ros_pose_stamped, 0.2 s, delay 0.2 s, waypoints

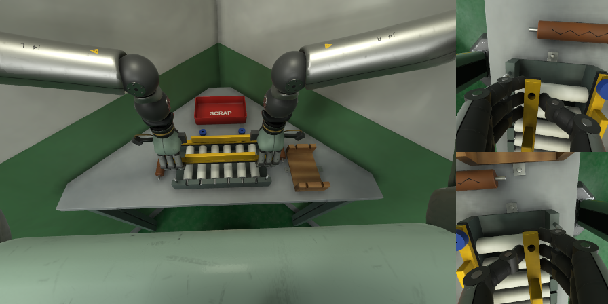R 408 -135 120, -10 0 -100, -100 -1 10, 13, tips 0 -16 144, 23 14 146, 0 14 147, -23 14 146. L 407 161 119, -10 0 -100, 100 -1 -10, 13, tips 0 15 144, 23 -15 146, 0 -15 146, -23 -14 146. Base. Head -2 59. Camera 123 -2 640, 51 -2 -86, -3 -100 0
right_pose: {position: {x: 0.4083, y: -0.1353, z: 0.1197}, orientation: {x: 0.709, y: -0.704, z: -0.034, w: 0.034}}
right_gripper: {position: 0.0128}
right_thumb: {thumb_x: 0.0000, thumb_y: -0.0161, thumb_z: 0.1443}
right_index: {index_x: 0.0230, index_y: 0.0143, index_z: 0.1464}
right_middle: {middle_x: 0.0000, middle_y: 0.0143, middle_z: 0.1465}
right_ring: {ring_x: -0.0230, ring_y: 0.0145, ring_z: 0.1459}
left_pose: {position: {x: 0.4069, y: 0.1612, z: 0.1195}, orientation: {x: -0.708, y: -0.704, z: 0.034, w: 0.036}}
left_gripper: {position: 0.0125}
left_thumb: {thumb_x: 0.0000, thumb_y: 0.0154, thumb_z: 0.1440}
left_index: {index_x: 0.0230, index_y: -0.0150, index_z: 0.1461}
left_middle: {middle_x: 0.0000, middle_y: -0.0148, middle_z: 0.1459}
left_ring: {ring_x: -0.0230, ring_y: -0.0144, ring_z: 0.1461}
base: {forward: 0.0000, left: 0.0000, turn_left: 0.000}
head: {pan: -0.034, tilt: 1.027}

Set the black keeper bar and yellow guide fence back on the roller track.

right_pose: {position: {x: 0.3571, y: -0.1361, z: 0.1093}, orientation: {x: 0.709, y: -0.704, z: -0.037, w: 0.036}}
right_gripper: {position: 0.0000}
right_thumb: {thumb_x: 0.0000, thumb_y: -0.0015, thumb_z: 0.1382}
right_index: {index_x: 0.0230, index_y: 0.0056, index_z: 0.1433}
right_middle: {middle_x: 0.0000, middle_y: 0.0063, middle_z: 0.1435}
right_ring: {ring_x: -0.0230, ring_y: 0.0070, ring_z: 0.1432}
left_pose: {position: {x: 0.3563, y: 0.1615, z: 0.1098}, orientation: {x: -0.709, y: -0.704, z: 0.037, w: 0.038}}
left_gripper: {position: 0.0000}
left_thumb: {thumb_x: 0.0000, thumb_y: -0.0027, thumb_z: 0.1360}
left_index: {index_x: 0.0230, index_y: -0.0034, index_z: 0.1416}
left_middle: {middle_x: 0.0000, middle_y: -0.0058, middle_z: 0.1428}
left_ring: {ring_x: -0.0230, ring_y: -0.0035, ring_z: 0.1421}
base: {forward: -0.0003, left: 0.0005, turn_left: 0.000}
head: {pan: -0.036, tilt: 1.026}
